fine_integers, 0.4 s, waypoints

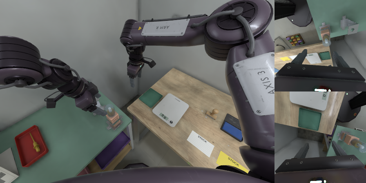R 579 -33 211, 0 0 -100, -87 50 0, 80. L 392 133 262, 13 -32 -94, 93 38 0, 90. Base. Camera 132 -4 647, 63 -5 -77, -8 -100 0
57852,-3287,21055,-15740,27159,55,7987,39243,13341,26205,15796,23478,-2833,9047,0,0,0

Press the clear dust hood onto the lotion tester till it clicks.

57866,-3267,21042,-15767,27139,51,7987,38653,13323,27426,15826,23514,-2868,9047,-10,-13,2
